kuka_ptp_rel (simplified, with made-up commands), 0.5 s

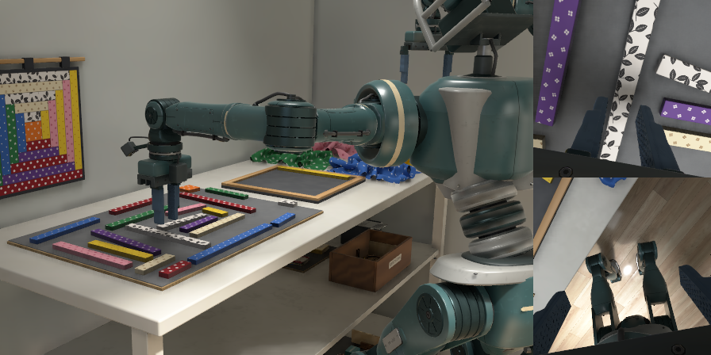R joints 140 21 -99 93 -43 98 -108, 349 -47 312, 0 0 -100, 0 -100 0, 110. L joints 82 132 -85 98 -85 88 7, 99 660 57, 0 1 -100, 65 -76 -1, 30. Torso joints 266. Base. Camera -1129 782 419, 94 -26 -22, -26 -97 1

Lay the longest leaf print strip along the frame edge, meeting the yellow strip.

L: PTP_REL {A1 1.78, A2 -0.52, A3 -4.79, A4 0.12, A5 -1.69, A6 -3.28, A7 0.38}
